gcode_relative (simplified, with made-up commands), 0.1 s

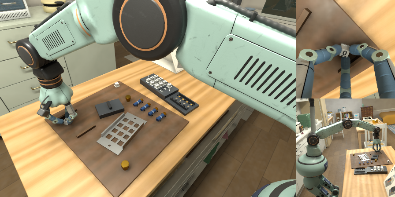R 631 194 29, 0 0 -100, 96 29 0, 15, tips 0 -17 146, 14 8 146, -12 7 146. Base. Camera 148 299 467, 52 -57 -63, -72 -70 4

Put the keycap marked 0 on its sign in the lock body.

G91 G1 X-1.1 Y-0.9 Z9.0 A0.0 B0.0 C0.0 S0.4
